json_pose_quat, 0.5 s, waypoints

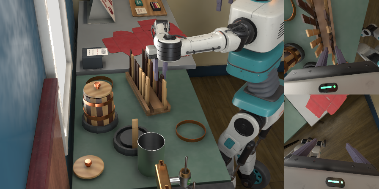R 381 -318 321, 0 0 -100, 0 -100 0, 128. L 368 301 159, 0 0 -100, -56 -83 0, 30. Base. Camera -516 1555 1130, 51 -64 -57, -78 -62 0
{"right": {"position": [0.381, -0.318, 0.321], "rotation": [0.000, -1.000, 0.000, 0.000], "gripper": 0.128}, "left": {"position": [0.368, 0.301, 0.159], "rotation": [0.001, 0.956, -0.293, -0.001], "gripper": 0.030}, "base": [0.000, 0.000, 0.000]}

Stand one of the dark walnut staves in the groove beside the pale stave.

{"left": {"position": [0.357, 0.299, 0.159], "gripper": 0.000}}
